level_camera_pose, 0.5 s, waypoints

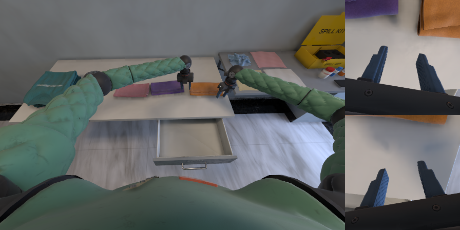R 359 699 630, -12 99 -1, 95 11 28, 47. L 100 676 693, 12 99 -2, 98 -13 -14, 46. Base. Head 0 56. Camera 1578, 0 84 55, 100 0 0
R590675408488599499595511528047 L525669423512599498598487486046 B500500500 E500500

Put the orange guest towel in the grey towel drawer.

R599681437484599499599516506047 L538679439515599500599485498046
